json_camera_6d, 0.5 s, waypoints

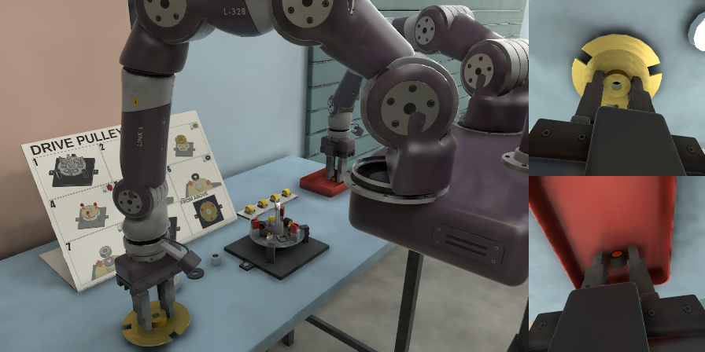R 223 0 1326, 0 93 37, -73 -25 64, 29. L -182 233 713, 1 93 36, 68 -27 68, 34. Base. Camera 1344, 0 -93 -36
{"right": {"position": [0.223, 0.000, 1.326], "rotation": [-0.685, 0.265, -0.679, -0.729, -0.252, 0.637], "gripper": 0.029}, "left": {"position": [-0.182, 0.233, 0.713], "rotation": [-0.733, -0.241, 0.636, 0.680, -0.269, 0.682], "gripper": 0.034}, "base": [0.000, 0.000, 0.000]}

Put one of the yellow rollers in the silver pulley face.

{"right": {"position": [0.208, -0.039, 1.299], "rotation": [-0.685, 0.264, -0.679, -0.729, -0.251, 0.637], "gripper": 0.029}, "left": {"position": [-0.182, 0.232, 0.713], "rotation": [-0.733, -0.241, 0.636, 0.680, -0.269, 0.682], "gripper": 0.000}, "base": [0.000, 0.000, 0.000]}
